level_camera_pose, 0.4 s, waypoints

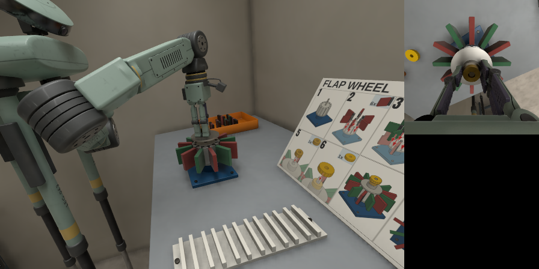R -21 191 583, 0 100 0, -31 0 -95, 37. Base. Camera 349, -5 34 94, 99 14 0
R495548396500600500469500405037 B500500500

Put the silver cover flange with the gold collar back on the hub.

R495550396500600500469500405026
